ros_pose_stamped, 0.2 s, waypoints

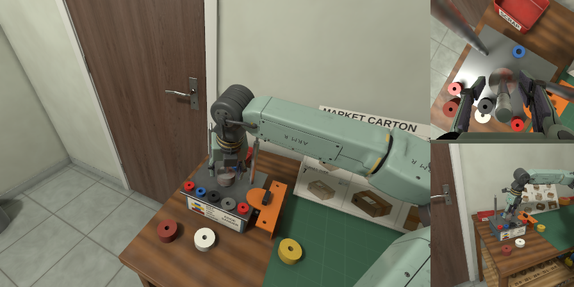R 657 165 134, 27 12 -96, 41 -91 0, 66. Base. Head 22 35. Camera 238 33 544, 76 30 -58, 37 -93 0
pose: {position: {x: 0.6570, y: 0.1654, z: 0.1342}, orientation: {x: -0.967, y: -0.209, z: -0.144, w: 0.031}}
gripper: {position: 0.0657}
base: {forward: 0.0000, left: 0.0000, turn_left: 0.000}
head: {pan: 0.379, tilt: 0.618}

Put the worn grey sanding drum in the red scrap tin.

pose: {position: {x: 0.6570, y: 0.1655, z: 0.1332}, orientation: {x: -0.967, y: -0.208, z: -0.144, w: 0.031}}
gripper: {position: 0.0447}
base: {forward: -0.0001, left: 0.0000, turn_left: 0.000}
head: {pan: 0.377, tilt: 0.618}
